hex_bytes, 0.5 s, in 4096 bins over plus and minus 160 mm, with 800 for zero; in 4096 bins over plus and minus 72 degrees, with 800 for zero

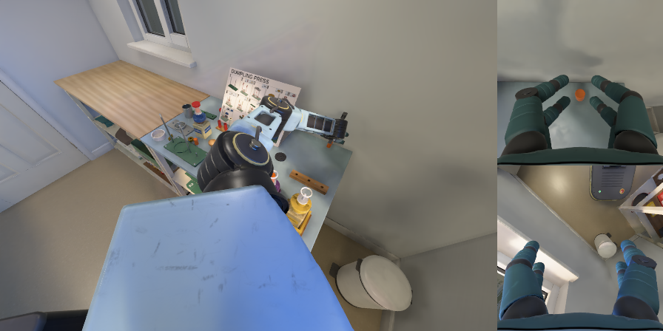R 344 222 -355, 0 100 0, -18 0 98, 112, tips 19 -66 131, 19 66 131, -19 66 131, -19 -66 131. L 425 549 635, 42 67 61, 82 0 -57, 31, tips 18 23 131, 19 -24 131, -19 -23 131, -19 23 131. Base. Head 80 51. Camera 635, 0 78 63, 100 0 0

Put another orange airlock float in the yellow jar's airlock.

7FB8008018008008000008008008008008008008008008008008008007687FE97A800800800B96800800800800800800800800800800800800800800800800800
